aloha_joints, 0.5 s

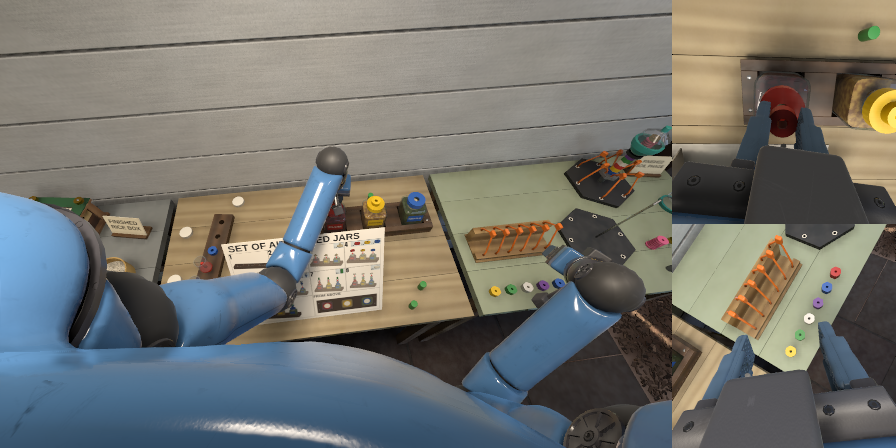R joints 30 -1 138 0 -94 1, 447 -429 316, 58 -34 -74, -52 -86 -1, 68. L joints -10 20 93 -5 -100 21, 588 143 184, 23 5 -97, 20 -98 0, 28. Torso joints 828. Base. Camera 96 16 887, 49 12 -86, 24 -97 0
[-0.180, 0.341, 1.627, -0.091, -1.743, 0.361, 0.30, 0.525, -0.022, 2.403, -0.001, -1.649, 0.021, 0.72, 0.828, 0.000, 0.000, 0.000]

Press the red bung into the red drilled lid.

[-0.179, 0.320, 1.560, -0.089, -1.655, 0.367, 0.19, 0.525, -0.022, 2.403, -0.002, -1.649, 0.021, 0.73, 0.828, 0.000, 0.000, 0.000]
